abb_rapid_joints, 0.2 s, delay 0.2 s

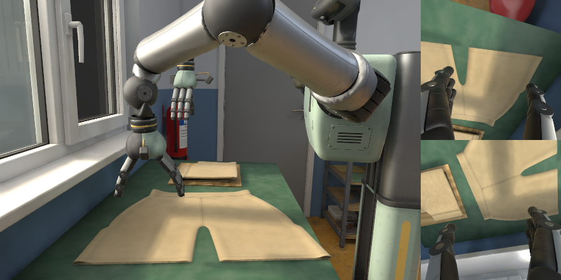R joints 137 12 -122 90 -71 46 73, 537 -70 1131, 0 0 -100, 0 100 0, 126, tips 0 -75 145, 23 74 147, 0 74 147, -23 74 147. L joints 121 48 -123 102 -74 23 -21, 524 286 978, -3 -9 -100, 95 29 -6, 126, tips 0 76 145, 23 -74 147, 0 -74 147, -23 -74 147. Torso joints 702. Base. Camera 246 931 1227, 20 -96 -18, -98 -20 1
T_ROB_R: MoveAbsJ [137.5,11.8,-121.7,89.9,-71.1,46.1,72.7], vmax, fine, tool0;
T_ROB_R: g_MoveTo 126.1;
T_ROB_R: Set_thumb [0.0,-75.3,145.1];
T_ROB_R: Set_index [23.0,73.6,146.7];
T_ROB_R: Set_middle [0.0,73.6,146.7];
T_ROB_R: Set_ring [-23.0,73.6,146.7];
T_ROB_L: MoveAbsJ [121.4,47.6,-122.5,102.5,-74.3,22.7,-20.8], vmax, fine, tool0;
T_ROB_L: g_MoveTo 126.1;
T_ROB_L: Set_thumb [0.0,75.7,144.9];
T_ROB_L: Set_index [23.0,-74.1,146.5];
T_ROB_L: Set_middle [0.0,-74.1,146.5];
T_ROB_L: Set_ring [-23.0,-74.1,146.5];
Set_torso [702.1];
Set_base [0.0,0.0,0.0];

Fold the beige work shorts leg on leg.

T_ROB_R: MoveAbsJ [137.5,11.8,-121.7,89.9,-71.1,46.1,72.6], vmax, fine, tool0;
T_ROB_L: MoveAbsJ [124.3,44.9,-125.1,101.7,-75.5,21.2,-22.9], vmax, fine, tool0;
Set_base [0.0,0.1,0.0];
